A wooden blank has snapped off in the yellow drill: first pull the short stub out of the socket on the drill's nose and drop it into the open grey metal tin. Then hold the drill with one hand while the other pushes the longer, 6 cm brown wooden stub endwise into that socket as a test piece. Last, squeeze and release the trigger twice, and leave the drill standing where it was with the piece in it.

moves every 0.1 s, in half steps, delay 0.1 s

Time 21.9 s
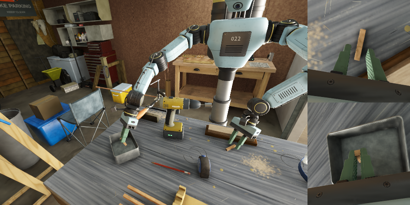C530 R454627380464583457453523585009e505555467 L589640376460590481457500590030e669544391

L500506500
R500500500 L501508502
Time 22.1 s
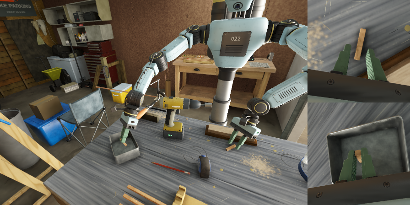C530 R454627380464583457453523585019e505555467 L589640376460590481457500590027e669545391

L501506502
hold
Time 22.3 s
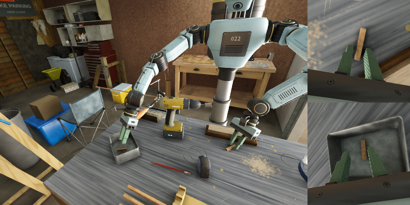C530 R454627380464583457453523585034e505555467 L589641376460590481457500590022e669545391

hold
L500500500500500500478
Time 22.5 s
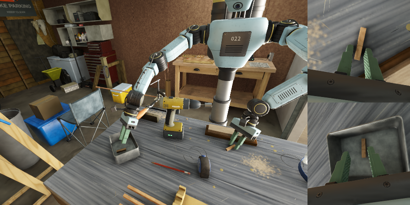C530 R454627380464583457453523585034e505555467 L589641376460590481457500590022e669545391

hold
hold
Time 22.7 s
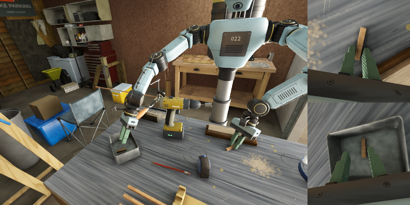C530 R454627380464583457453523585034e505555467 L589641376460590481457500590009e669545391

hold
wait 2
R500476500 L499482498
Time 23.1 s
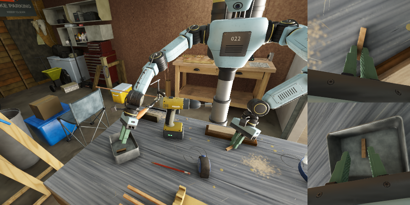C530 R454627380464583457453523585034e505555467 L589641376460590481457500590009e669545391

R500448500e474468518 L499462498
R500424500e467456523 L500442500
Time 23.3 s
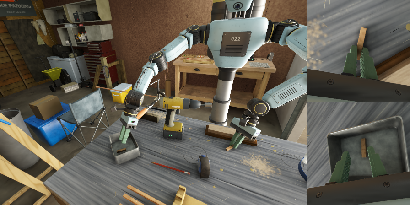C530 R454625380464583457453523585034e504555468 L589640376460590481457500590009e670545391

R507416503502502499500e468456525 L501432502500502500500
R526412513504506492500e467456533 L501426502500506500500
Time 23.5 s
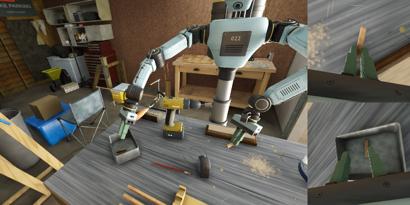C530 R454617380464583457453523585034e500550470 L589633376460590481457500590009e671540390

R550412523507514483540e470454533 L501422504500510503500
R576420535512522475540e476456529 L500420510499524506500
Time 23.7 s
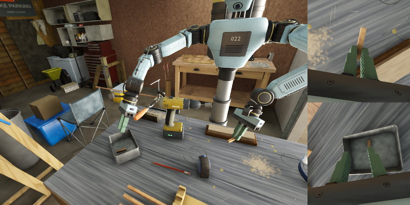C530 R456607381465584459455523586034e496545474 L589626376460590481459500591009e673535389

R597428544514526471540 L501422516499536508500
R604430547514526468540 L504426517500542510500
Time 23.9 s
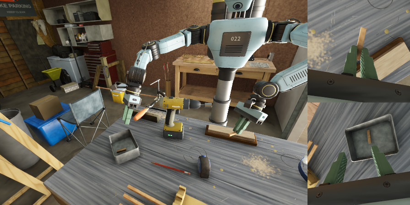C530 R464598385469589465464524590055e494540477 L589617377457589484466500594009e676528389

R604430547516528467531 L503432518498544511500
R604430547518528466500 L501432519498546511500
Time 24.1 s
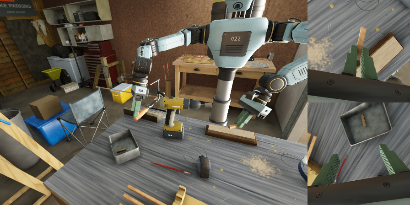C530 R475590390476593472476522594084e492537480 L589609379452587491481499598009e680523389

R605430546516528467500 L499438520498546511500
R604432544516528467500 L492444520498546511500
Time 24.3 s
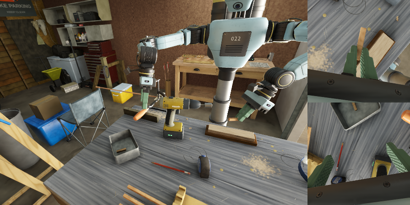C530 R486583395485597480489519598100e491534481 L590601381447585499498500600009e685520389

R599442543516528467500 L482456523498544511500
R585472534516526467500e500490497 L469470519498540511500
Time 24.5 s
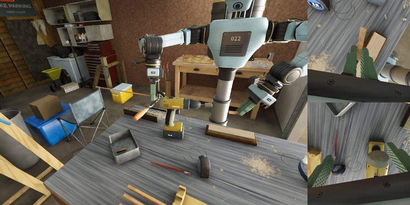C530 R497575400495599486501514599100e491532482 L589595384444583507515501599009e688521389

R563506524515524470500 L461486518499534508500
R537530511510518476500 L463498514499524506500
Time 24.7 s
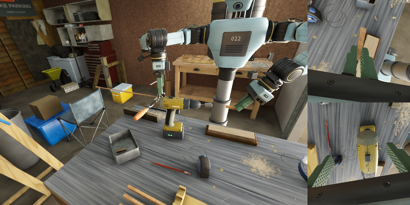C530 R507571405505599491512508599100e491530482 L586591386443580516529502596009e687524389

R519538503507512483500 L470502509498516504500
R508526501 L485502506
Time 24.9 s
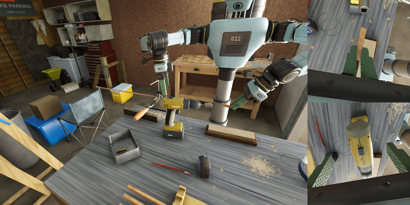C530 R511574406513599495520503598100e491532482 L582591387443579521539503592009e684527389

R503508500500502497500
hold
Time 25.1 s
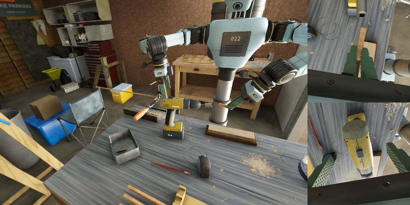C530 R512578406517598496522500598100e491533481 L580591388443579522541504591009e682528389

hold
R503524498500500500473 L488502501
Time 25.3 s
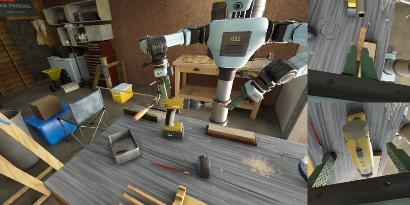C530 R512577406517598496523500597100e491533482 L580591388443579522541504591009e682528389

R509548496 L478502503
R514566495 L475502503
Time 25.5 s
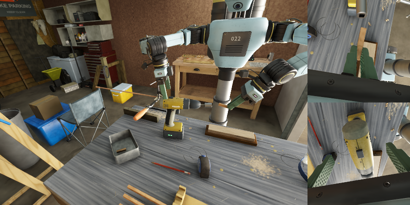C530 R513579406517598496523500597092e491534482 L579591388443579522541504591009e681528389

R517574496 L478500503
R515564497 L488500504
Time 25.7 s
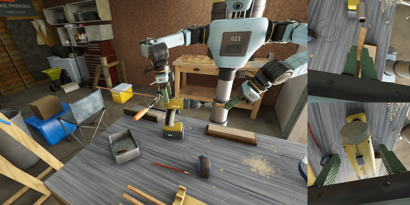C530 R514586405517598496523500597073e491537481 L576591388443579522541504591009e679528389

R509546499
R503524498
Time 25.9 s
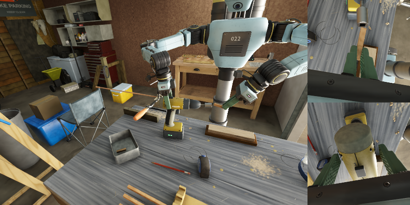C530 R516594405517598496523500597073e492540481 L575591389443579522541504591009e677528389

hold
R500500500
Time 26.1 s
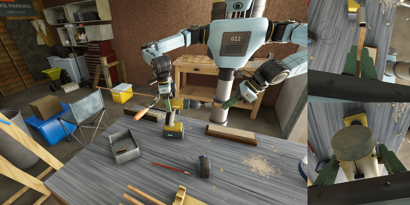C530 R516597405517598496523500597073e492542481 L575591389443579522541504591009e677528389

R498500501500500500460
R500500500500500500460
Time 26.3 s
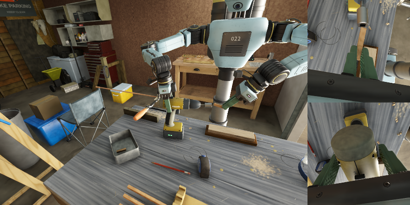C530 R516597405517598496523500597073e493542481 L575591389443579522541504591009e677528389

R500500500500500500460
R500500500500500500460
